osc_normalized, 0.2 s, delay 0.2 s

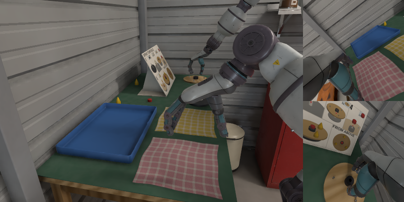R 420 -880 886, -1 0 -100, 80 -60 -1, 57, tips 21 19 153, 30 97 155, 5 97 155. L 609 158 997, 0 1 -100, -98 21 0, 119, tips 22 14 152, 30 -130 154, 6 -130 154. Base. Camera 716 654 1290, 3 -92 -38, -100 -2 -3

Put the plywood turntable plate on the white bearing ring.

[-0.001, 0.001, -0.035, 0.000, 0.000, 0.000, 0.03, 0.000, 0.000, 0.000, 0.000, 0.000, 0.000, 0.000, 0.000, 0.000, 0.000, 0.000, 0.000, 0.000, 0.000, 0.000, -1.00, 0.000, 0.000, 0.000, 0.000, 0.000, 0.000, 0.000, 0.000, 0.000, 0.000, 0.000, 0.000]
